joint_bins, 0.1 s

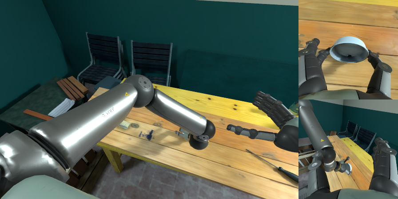R joints -8 53 21 136 -46 10 148, 483 -179 407, 56 81 -16, 82 -53 21, 126, tips 0 -75 145, 23 74 147, 0 74 147, -23 74 147. L joints 83 -8 -123 77 -58 -40 -91, 602 -66 57, 65 4 -76, 3 -100 -3, 84, tips 0 54 145, 23 -78 145, 0 -48 147, -23 -78 145. Torso joints 788. Camera 132 24 737, 67 23 -71, 32 -95 0

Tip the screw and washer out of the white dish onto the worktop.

127 128 128 128 128 128 127 255 128 128 128 128 128 128 128 128 128 128 128 128 121 128 127 129 129 107 128 140 128 128 128 128 128 128 128 128 128 128 128 128 129
